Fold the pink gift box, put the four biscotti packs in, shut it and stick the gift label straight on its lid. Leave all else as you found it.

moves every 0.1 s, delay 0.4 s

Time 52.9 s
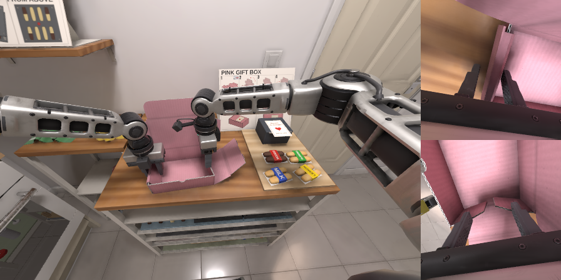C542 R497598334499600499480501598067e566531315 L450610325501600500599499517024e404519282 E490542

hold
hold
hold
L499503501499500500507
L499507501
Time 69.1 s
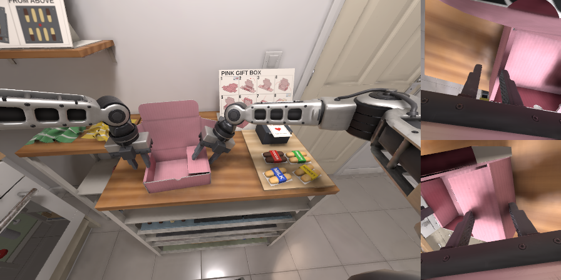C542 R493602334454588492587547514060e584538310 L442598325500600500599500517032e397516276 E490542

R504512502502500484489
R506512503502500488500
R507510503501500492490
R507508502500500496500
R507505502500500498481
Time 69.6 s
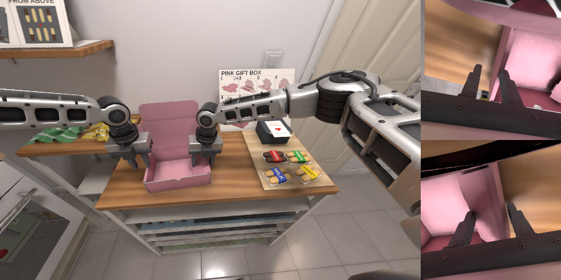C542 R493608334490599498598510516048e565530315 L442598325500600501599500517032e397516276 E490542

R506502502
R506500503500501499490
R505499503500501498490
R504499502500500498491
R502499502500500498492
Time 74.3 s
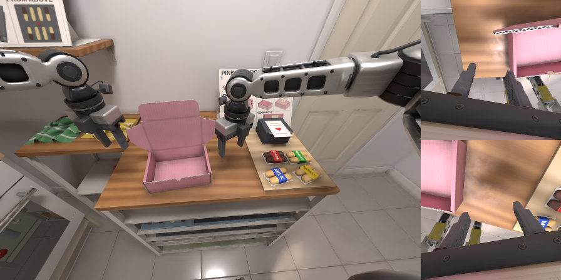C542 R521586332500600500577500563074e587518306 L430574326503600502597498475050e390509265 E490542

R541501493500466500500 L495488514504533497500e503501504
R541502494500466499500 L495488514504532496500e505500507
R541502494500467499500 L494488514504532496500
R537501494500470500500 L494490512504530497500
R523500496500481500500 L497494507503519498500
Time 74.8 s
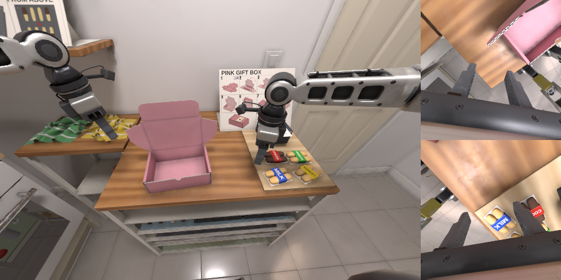C542 R544587328500600500526500597074e606520294 L426567333512599505565496424050e389511265 E490542

L499498502
hold
L499500501500500500500
hold
hold
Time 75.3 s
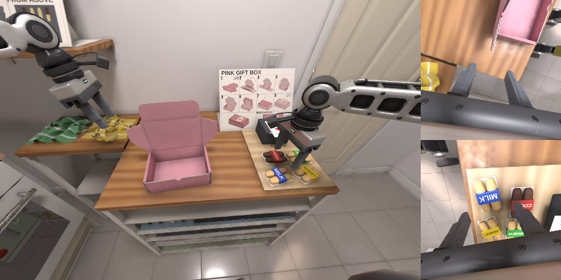C542 R563587325500600500472500596074e618525280 L423561339521598503518499402050e391513268 E490542

hold
hold
R500500499 L501501499
hold
R501500499
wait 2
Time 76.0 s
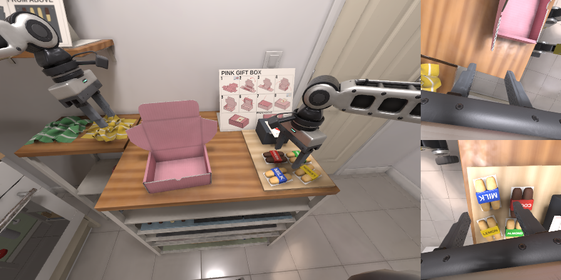C542 R563587325501600500472500596074e618524280 L423561339521598503517499401050e391513269 E490542

hold
R502518500500502500508
R504536499500504500500
R505545499499504500500 L500500500
R504545499500503500500
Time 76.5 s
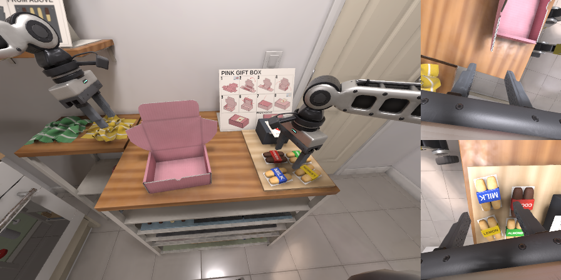C542 R563587325501600501472500596074e619525280 L423561339521598503517499401050e391513268 E490542

R502538500e496507506
R501528499e496504506
R500515500
hold
hold
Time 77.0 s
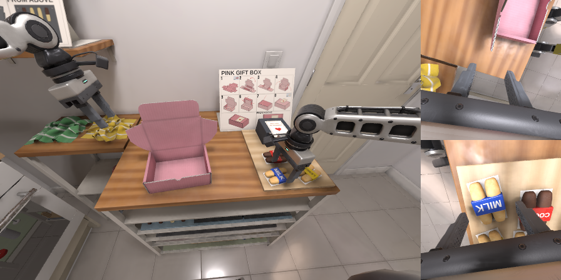C542 R565607324501600500477500597082e618529281 L423561339521598503517499401050e391513268 E490542

R500499500500500500460
R500500500500500500460
R500500500500500500460
R500500500500500500490
R500500500500500500490
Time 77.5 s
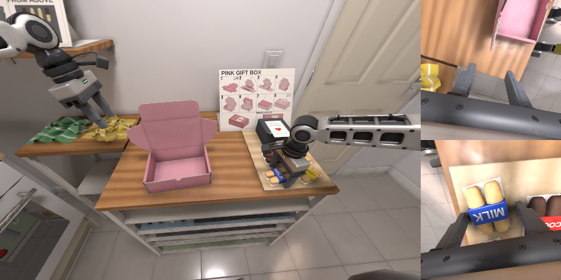C542 R565612324501600500477500597082e617531283 L423561339521598503517499401050e391513268 E490542

R500500500500500500490
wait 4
R500478500
R498456500500501500500
R489446501500504500500
R477449501499508500500
R459466501499518500500e478482527
R443485501500527500500e466484539
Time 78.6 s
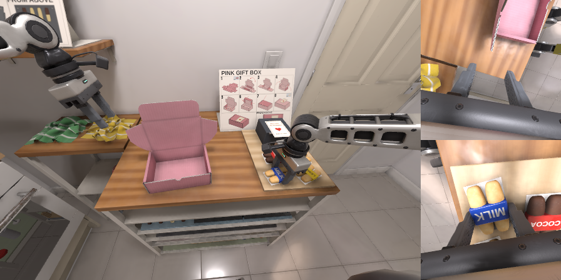C542 R565609324501600500477500597056e618530281 L423561339521598503517499401050e391513268 E490542

R435497502500531500500e455486544
R432501502500531501500
R432502503500531500500
R432503502500532501500
R432503502501532501500e441498526
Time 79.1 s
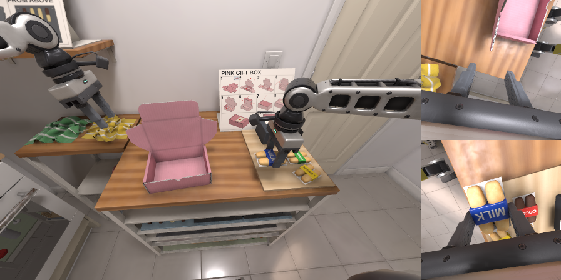C542 R548588325501600500503500600056e610522290 L423561339521598503517499401050e391513268 E490542

R432503502501531501500e438497520
R431502503500531501500e434501515
R431502503500531501500e434505509
R432502503501531500500e434505502
R434503502501531500500e434507496
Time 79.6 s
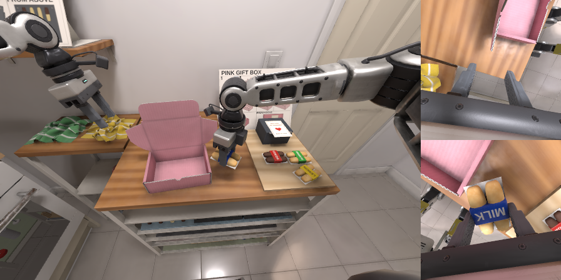C542 R512589326501600499558500581056e580519310 L423561339521598503517499401050e391513268 E490542

R440502503501528501500e442507491
R451502502501522501500
R473501502501513501500
R491500502
hold
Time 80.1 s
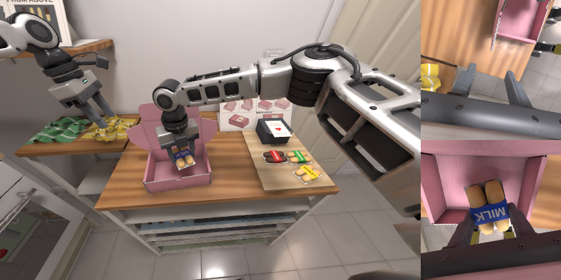C542 R471591327501600499595499532056e537522312 L423561339521598503517499401050e391513268 E490542

hold
hold
hold
R501517501
R501534501
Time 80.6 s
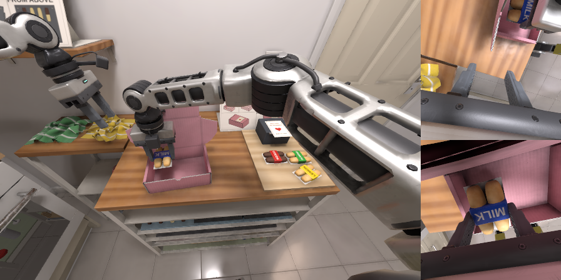C542 R461591327500600499599500516056e530523310 L423561339521598503517499401050e391513268 E490542

R500543500
R500542500e495520498
R500535500
R500525500500500500516
R500514500
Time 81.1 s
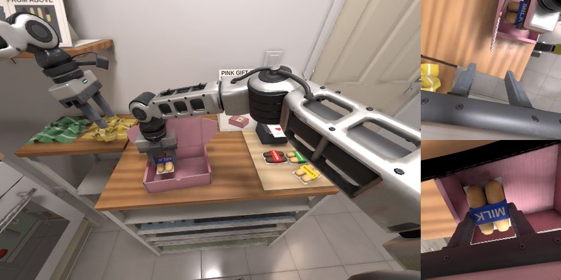C542 R461600327500600499599500516056e530527310 L423561339521598503517499401050e391513268 E490542

hold
hold
hold
hold
R500478500
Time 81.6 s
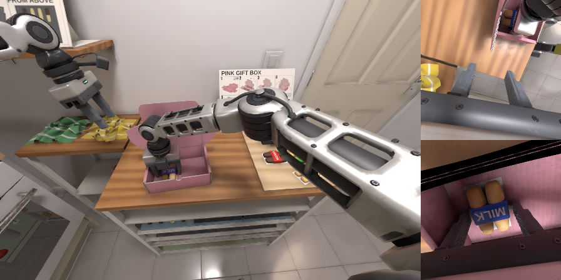C542 R461615327500600499599500516072e527537309 L423562339521598503517499401050e391513268 E490542

R501456500
R506443500e514464504
R515444500500502500503
R535457500500509500500
R554475500500516500500
R564490500499519500500e563483505
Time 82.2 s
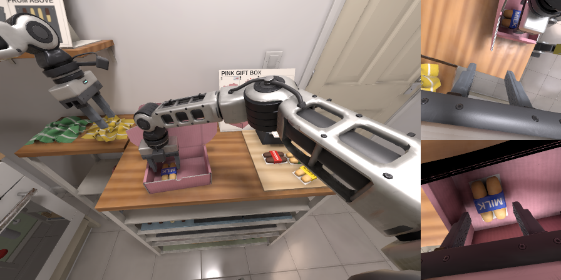C542 R462602327500600499599500516072e529531310 L423562339521598503517499401050e391513268 E490542

R567498499499519500500e563488500
R567501499499519499500e563493495
R568502499499518499500e562495489
R568502499499518499500
R568502499500518500500
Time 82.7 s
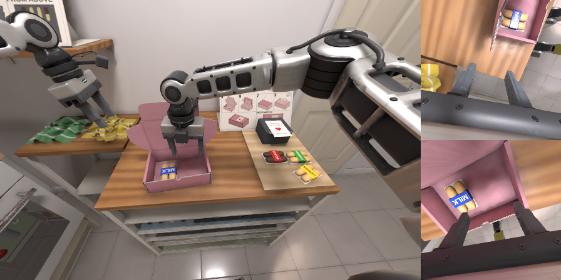C542 R486586327499600500600501493075e552516313 L423561339521598503517499401050e391513268 E490542

R568502499500518500500
R568502499499518499500e555504468
R567502499499518499500e550505464
R566501499499518499500
R567501499500518499500
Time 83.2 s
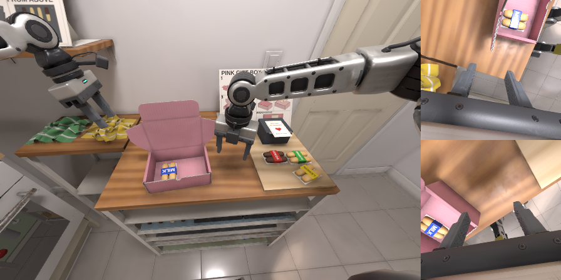C542 R522586327499600500592501461075e586514306 L423561339521598503517499401050e391513268 E490542

R567502500500518499500
R567502500500518500500
R566501499499518500500
R559501499499516499500
R548501500500513499500
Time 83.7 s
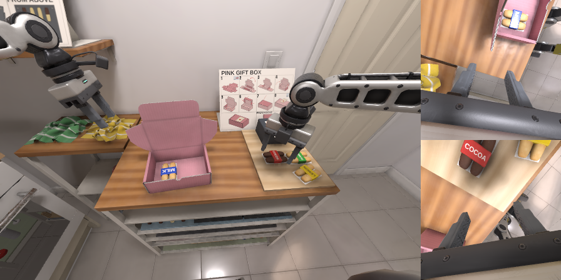C542 R558587327499600500574501432075e613519286 L423561339521598503517499401050e391513268 E490542

R528501501500507499500
R510500500
hold
hold
R500500501500486500500
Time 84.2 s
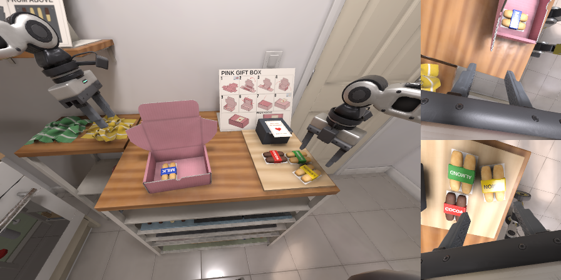C542 R589587326499600500551501414075e626528265 L423561339521598503517499401050e391513268 E490542

R500500500500472500500
R500500500500467500500
R501500500500467500500
R502500500500467500500
R501500500500466500500
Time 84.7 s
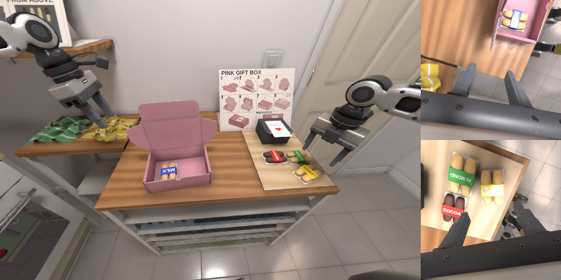C542 R590587326499600500563500422075e626529264 L423561339521598503517499401050e391513268 E490542

R501500499500466500500
R501500500500467500500
R501500500500467500500e499498500
R501500500500466500500
R501500500500466500500
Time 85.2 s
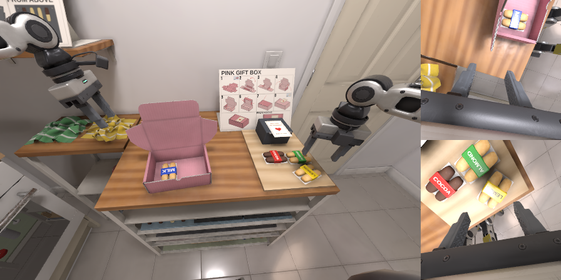C542 R590587326500600499597500474075e626529264 L423561339521598503517499401050e391513268 E490542

R501501499500467500500
R501500500500467500500
R501500500500467500500
R501500500500467500500
R501500500500466500500
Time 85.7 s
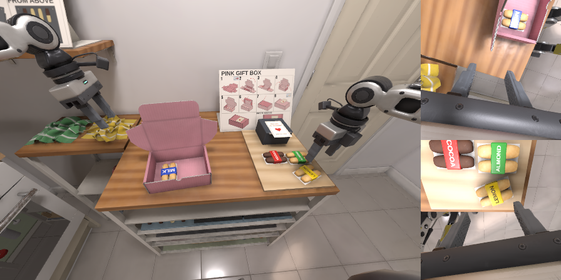C542 R591588326500600499593500536075e626529264 L423562339521598503517499401050e391513268 E490542

R501500500500466500500
R502500500500467500500
R502500499500467500500
R501500500500467500500
R500500500500466500500
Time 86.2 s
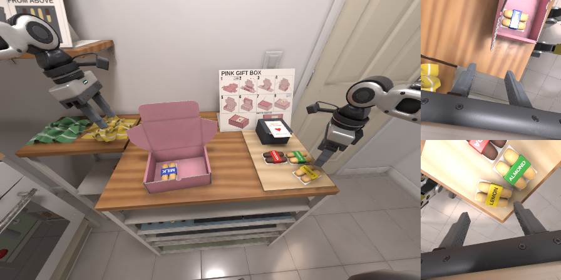C542 R591588326501600499554500584075e626530264 L423562339521598503517499401050e391513268 E490542

R500500500500466500500
R501500500500467500500
R501500500500469500500
R501500500500481500500
R500500500500493500500
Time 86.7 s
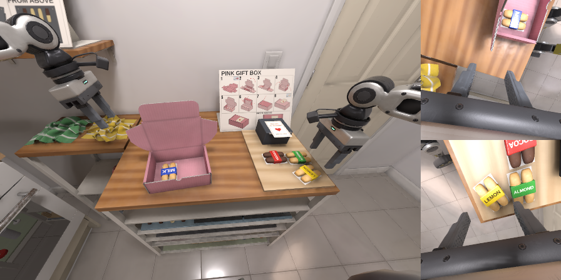C542 R592588326501600500494500600075e626530263 L423562339521598503517499401050e391513268 E490542

R500500500
hold
R499503499500500501507
R497518498
R494534497
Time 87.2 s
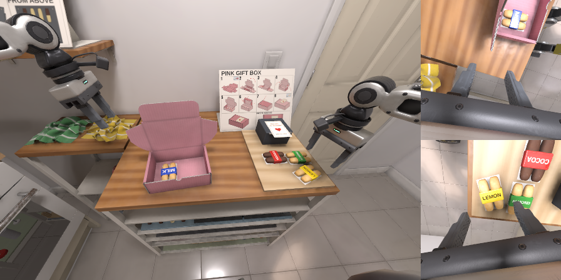C542 R592588326501600500459500591075e627530263 L423562339521598503517499401050e391513268 E490542

R493543497
R494544498
R497538498
R499529499
R500515500
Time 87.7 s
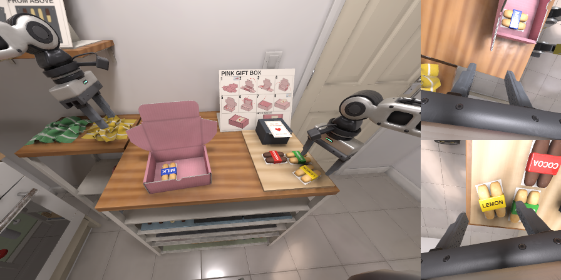C542 R590598325500600500459500591082e626531263 L423562339521598503517499401050e391513268 E490542

hold
hold
R500500500500500499460
R500500500500500499460
R500500500500500500460
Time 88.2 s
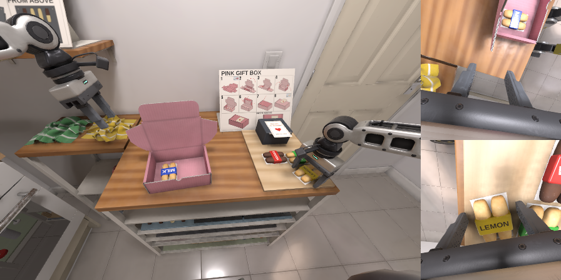C542 R589613324500600500459500591082e625533267 L423562339521598503517499401050e391513268 E490542

R500500500500500501460
R500500500500500500490
R500500500500500500490
R500500500500500500490
hold
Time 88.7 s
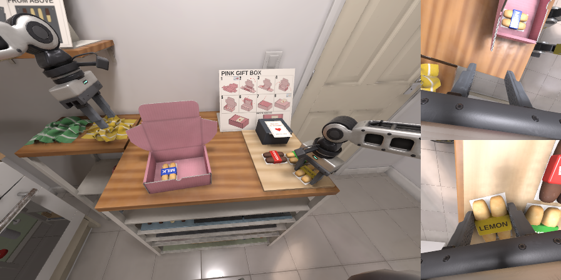C542 R589613324501600500459500591056e625533267 L423562339521598503517499401050e391513268 E490542

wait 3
R500480500
R498459501
R492447502500502500500
R483447505500506500500
R467463510500516500500e490489523
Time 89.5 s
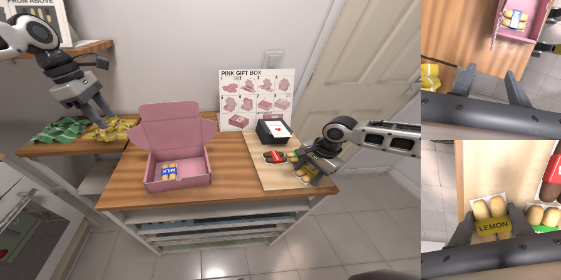C542 R589612324501600500459501591056e625533267 L423562339521598503517499401050e391513268 E490542

R451481515499526500500e482486539
R442494518499530500500e474487548
R439498518500530500500e469491548
R438500516500531500500e464492546
R437500513501531500500e461492542
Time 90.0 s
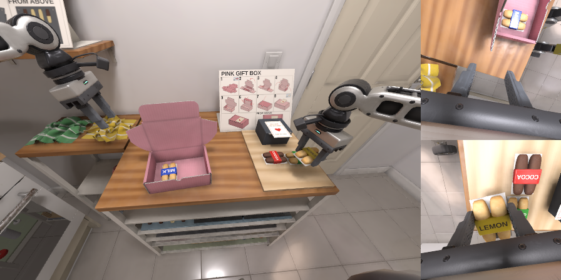C542 R578589328501600500475500597056e624530269 L423562339521598503517500401050e391513268 E490542

R436500505501532500500e459494537
R436500496501532501500e458495532
R438500486500531501500e458495527
R439500481500531501500e458494523
R438501484500532500500
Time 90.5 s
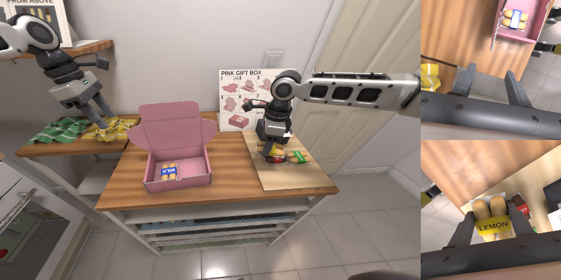C542 R545588336501600500532500595056e606524294 L423562339521598503517499401050e391513268 E490542

R437503490500532500500
R438505501500532501500
R440506510501531501500
R447507514500527500500e445505506
R457506514501521500500e456504501
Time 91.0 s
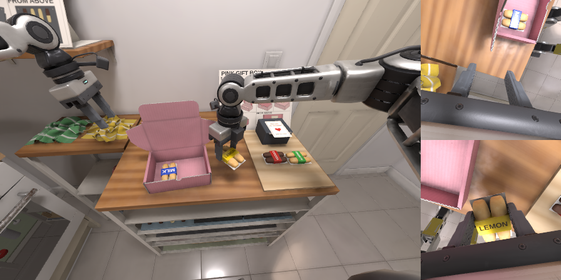C542 R507588328501600499583499556056e576521312 L423562339521598503517499401050e391513268 E490542

R477504510501512501500e476504500
R494501504e494501500
R501499502
hold
hold
